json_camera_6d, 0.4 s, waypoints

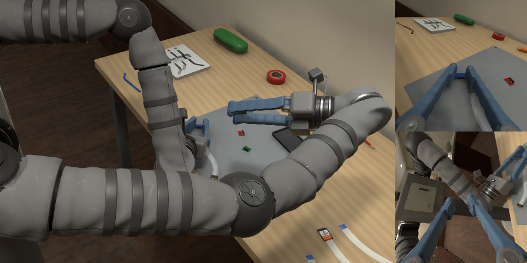R 84 -40 917, -93 -1 37, 34 38 86, 26. L 3 -20 1214, 23 -39 89, 97 18 -17, 19. Camera 799, 3 -75 -66
{"right": {"position": [0.084, -0.040, 0.917], "rotation": [0.146, -0.926, 0.348, 0.337, 0.377, 0.863], "gripper": 0.026}, "left": {"position": [0.003, -0.020, 1.214], "rotation": [0.093, -0.902, -0.422, 0.969, 0.179, -0.169], "gripper": 0.019}}

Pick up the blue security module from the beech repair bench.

{"right": {"position": [0.084, -0.040, 0.918], "rotation": [0.145, -0.926, 0.348, 0.337, 0.377, 0.863], "gripper": 0.026}, "left": {"position": [0.003, -0.028, 1.212], "rotation": [0.092, -0.966, -0.241, 0.988, 0.119, -0.099], "gripper": 0.015}}
